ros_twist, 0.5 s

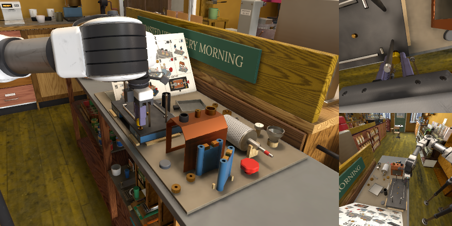R 612 148 89, 1 1 -100, 28 -96 0, 23. Base. Camera 523 -588 494, 22 86 -46, 97 -24 2

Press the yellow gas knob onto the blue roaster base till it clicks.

twist: {linear: {x: 0.000, y: 0.000, z: -0.025}, angular: {x: 0.00, y: 0.00, z: 0.00}}
gripper: {position: 0.000}
cmd_vel: {linear: {x: 0.000, y: 0.000}, angular: {z: 0.000}}
